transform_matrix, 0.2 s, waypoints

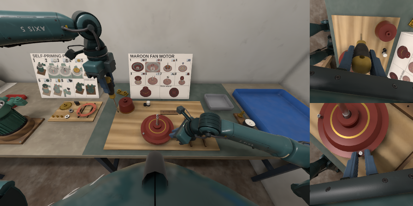R 380 -88 865, 32 42 -85, 79 -61 0, 16. L 474 187 1070, 0 0 -100, 98 -20 0, 33. Base. Head 0 45. Camera 111 0 1337, 71 0 -70, 0 -100 0
right matrix: 0.517 0.795 0.319 0.380 0.676 -0.607 0.417 -0.088 0.525 0.000 -0.851 0.865; gripper: 0.016
left matrix: 0.201 0.980 0.001 0.474 0.980 -0.201 -0.002 0.187 -0.002 0.001 -1.000 1.070; gripper: 0.033
base: 0.000 0.000 0.000
head: 0.001 0.779

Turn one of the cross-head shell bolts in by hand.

right matrix: 0.517 0.795 0.319 0.380 0.677 -0.607 0.417 -0.088 0.525 0.000 -0.851 0.873; gripper: 0.023
left matrix: 0.201 0.980 0.001 0.474 0.980 -0.201 -0.002 0.187 -0.002 0.002 -1.000 1.070; gripper: 0.018
